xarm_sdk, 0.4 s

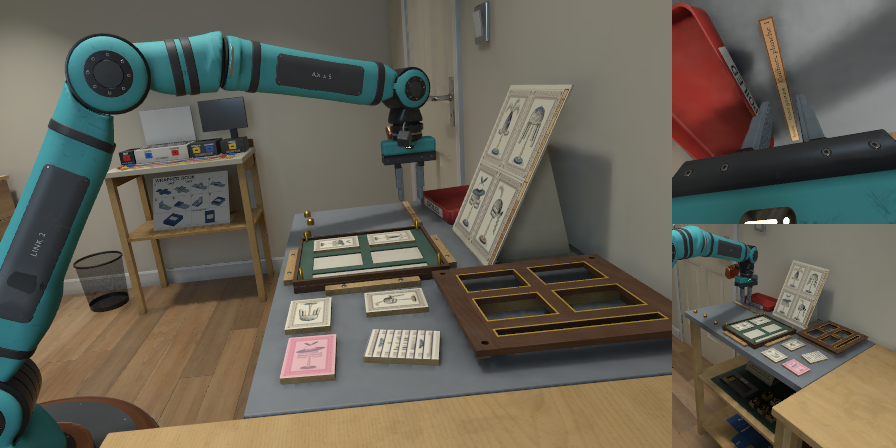R 802 427 47, 0 0 -100, -99 -15 0, 30. Camera 801 -584 293, -16 95 -28, 99 14 -11
arm.set_servo_cartesian([802.4, 427.3, 46.9, 179.8, 0.1, -81.2])
arm.set_gripper_position(233)

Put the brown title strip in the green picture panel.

arm.set_servo_cartesian([802.2, 427.4, 33.9, 179.8, 0.1, -81.6])
